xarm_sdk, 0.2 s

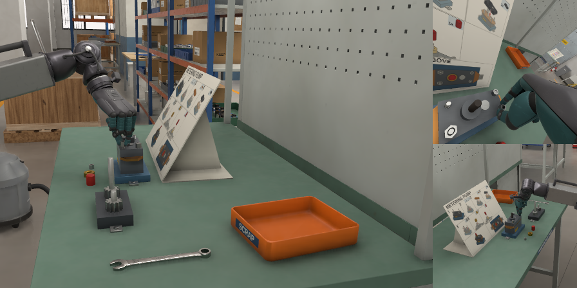R 645 295 106, 0 0 -100, 81 -59 0, 0, tips 15 36 122, 17 58 122, 7 32 76, -8 29 70, -17 30 61. Base. Camera 848 -760 388, 3 96 -26, 100 -2 3
arm.set_servo_cartesian([644.7, 295.0, 105.7, -180.0, -0.2, 54.1])
arm.set_gripper_position(0)
arm.move_thumb(14.8, 35.6, 121.9)
arm.move_index(16.7, 58.4, 121.6)
arm.move_middle(6.7, 32.4, 76.5)
arm.move_ring(-8.1, 29.1, 69.6)
arm.move_little(-16.5, 30.1, 60.5)
base.move(0.0, 0.0, 0.0)

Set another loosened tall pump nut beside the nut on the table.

arm.set_servo_cartesian([644.8, 295.5, 107.6, -180.0, -0.2, 54.1])
arm.set_gripper_position(5)
arm.move_thumb(16.2, 47.8, 117.6)
arm.move_index(17.6, 47.4, 118.8)
arm.move_middle(6.6, 31.8, 73.7)
arm.move_ring(-8.2, 28.4, 66.6)
arm.move_little(-16.2, 30.0, 59.1)
